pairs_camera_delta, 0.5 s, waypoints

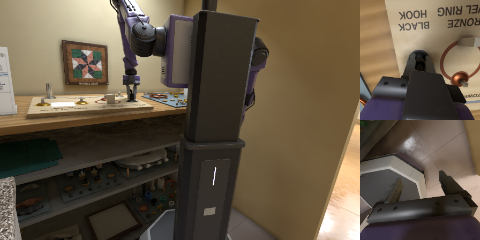R 246 382 1165, -7 96 27, 97 0 26, 94. L -281 -134 1095, 4 100 -1, -94 3 -33, 25. Base. Camera 1082, 7 -96 -27

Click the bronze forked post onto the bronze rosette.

R: position x=+0 y=+0 z=+0 | L: position x=+1 y=-5 z=-2 rotation rx=-0.2 ry=+0.1 rz=-0.3 grip=+13 | base forward=+0 left=+0 turn_left=+0.0
